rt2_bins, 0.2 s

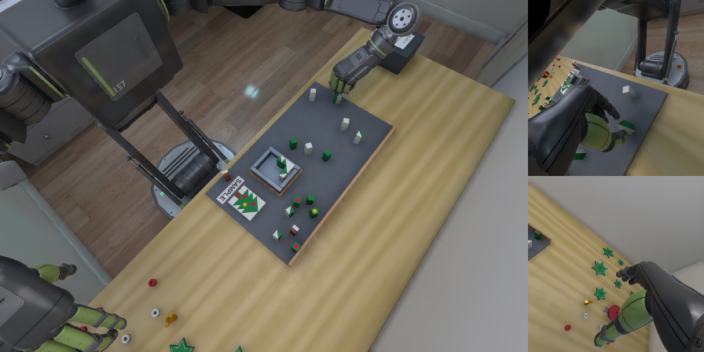R 479 -334 274, 0 0 -100, 100 0 0, 96, tips 15 -12 123, 21 106 124, 4 106 125, -13 107 122, -28 104 102. L 482 398 66, 1 -1 -100, 51 86 -1, 10, tips 15 -29 125, 15 -65 126, 6 -43 74, -10 -40 66, -21 -39 59. Base. Camera 673 -151 672, -28 28 -92, 77 64 -4

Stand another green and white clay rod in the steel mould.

0 128 128 128 128 128 128 0 128 128 128 128 128 128 128 128 128 128 128 128 128 128 128 129 127 128 128 128 128 227 128 128 128 128 128 128 128 128 128 128 128 128 128 128 128 128 128 128
